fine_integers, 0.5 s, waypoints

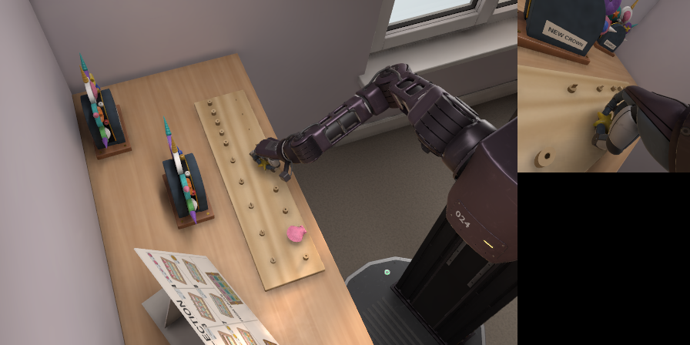R 230 -523 26, 4 -12 -99, 36 -92 12, 7, tips 14 24 90, 15 51 92, 5 38 53, -8 35 47, -18 35 43. Base. Camera 693 114 1215, -31 -44 -84, -82 57 0
23007,-52261,2642,29647,5639,271,746,1420,2436,9036,1518,5132,9172,537,3751,5330,-830,3548,4733,-1845,3491,4322,0,0,0

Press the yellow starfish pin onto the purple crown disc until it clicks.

22469,-52196,2719,29640,5638,271,524,1523,2435,9037,1569,4678,8924,537,3750,5583,-830,3556,4880,-1746,3391,4470,0,-13,1
